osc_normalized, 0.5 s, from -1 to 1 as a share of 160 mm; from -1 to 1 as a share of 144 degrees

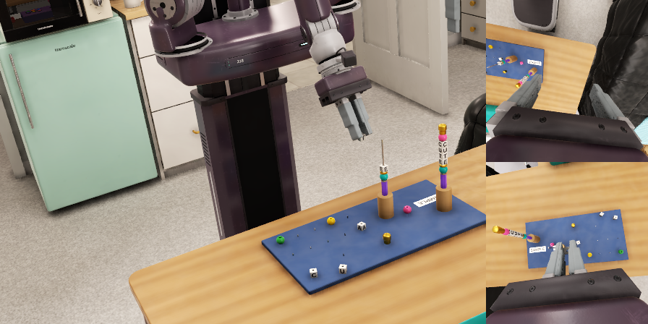R 400 40 212, 52 3 -85, 6 -100 0, 13. L 343 364 350, 0 0 -100, 0 100 0, 94. Base. Camera 1474 -589 778, -85 30 -43, 39 91 -15

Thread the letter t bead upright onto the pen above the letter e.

[0.023, 0.113, -0.004, 0.000, 0.000, 0.002, 0.84, 0.000, 0.000, 0.000, 0.000, 0.000, 0.000, -1.00, 0.000, 0.000, 0.000]
